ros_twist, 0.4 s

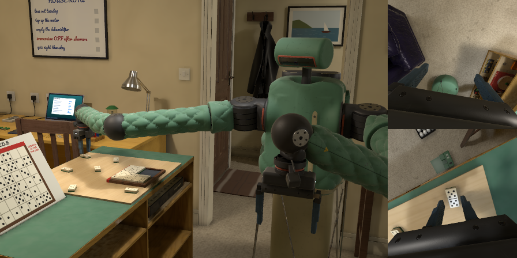R -7 -1138 48, 0 0 -100, -98 18 0, 39. L 873 54 242, 0 0 -100, 0 -100 0, 110. Base. Camera 1747 164 652, -91 -35 -22, -36 93 1

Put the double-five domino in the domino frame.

right_twist: {linear: {x: 0.003, y: 0.000, z: -0.018}, angular: {x: 0.00, y: 0.00, z: 0.00}}
right_gripper: {position: 0.039}
left_twist: {linear: {x: 0.000, y: 0.000, z: 0.000}, angular: {x: 0.00, y: 0.00, z: 0.00}}
left_gripper: {position: 0.110}
cmd_vel: {linear: {x: 0.000, y: 0.000}, angular: {z: 0.000}}
